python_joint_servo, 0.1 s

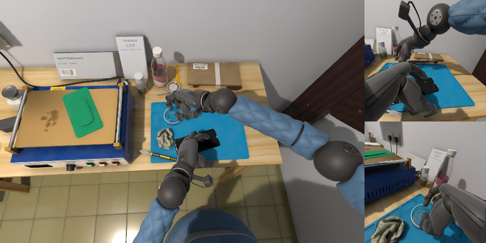R joints 73 -7 -79 50 63 -40 39, 599 186 49, -20 41 -89, 90 44 0, 4, tips 17 32 107, 25 61 109, 6 44 72, -13 41 65. L joints 2 18 -22 127 14 -57 56, 458 82 45, 18 -66 -73, -98 -20 -7, 68, tips 17 -4 123, 27 -89 125, 6 -90 124, -16 -90 121. Torso joints 301. Camera 274 194 728, 39 -5 -92, -5 -100 3
right.servo_j([1.274, -0.124, -1.376, 0.873, 1.102, -0.698, 0.677])
right.gripper.move(0.004)
right.move_thumb(0.017, 0.032, 0.107)
right.move_index(0.025, 0.061, 0.109)
right.move_middle(0.006, 0.044, 0.072)
right.move_ring(-0.013, 0.041, 0.065)
left.servo_j([0.043, 0.309, -0.383, 2.216, 0.242, -0.996, 0.977])
left.gripper.move(0.068)
left.move_thumb(0.017, -0.004, 0.123)
left.move_index(0.027, -0.089, 0.125)
left.move_middle(0.006, -0.090, 0.124)
left.move_ring(-0.016, -0.090, 0.121)
torso.move(0.301)

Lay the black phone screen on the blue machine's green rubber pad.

right.servo_j([1.326, -0.095, -1.442, 0.921, 1.153, -0.681, 0.730])
right.gripper.move(0.005)
right.move_index(0.026, 0.062, 0.109)
right.move_middle(0.006, 0.044, 0.074)
right.move_ring(-0.013, 0.040, 0.066)
left.servo_j([0.112, 0.293, -0.402, 2.239, 0.200, -1.153, 0.983])
left.gripper.move(0.069)
left.move_index(0.028, -0.089, 0.125)
torso.move(0.302)
